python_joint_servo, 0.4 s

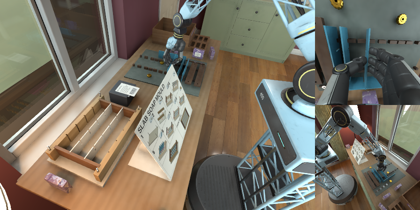R joints 56 49 9 97 -6 29 -33, 543 -540 84, 11 -3 -99, 97 -21 11, 0, tips 0 -13 176, 30 10 178, 0 10 178, -30 10 178. Torso joints 602. Base. Camera 549 500 726, 4 -70 -72, -99 -12 6
arm.servo_j([0.972, 0.861, 0.149, 1.693, -0.105, 0.505, -0.581])
arm.gripper.move(0.000)
arm.move_thumb(0.000, -0.013, 0.176)
arm.move_index(0.030, 0.010, 0.178)
arm.move_middle(0.000, 0.010, 0.178)
arm.move_ring(-0.030, 0.010, 0.178)
torso.move(0.602)
base.move(0.000, 0.000, 0.000)

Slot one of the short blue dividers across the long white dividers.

arm.servo_j([0.981, 0.749, 0.194, 1.728, -0.126, 0.586, -0.571])
arm.move_thumb(0.000, 0.015, 0.160)
arm.move_index(0.030, -0.003, 0.172)
arm.move_middle(0.000, -0.004, 0.171)
arm.move_ring(-0.030, -0.005, 0.171)
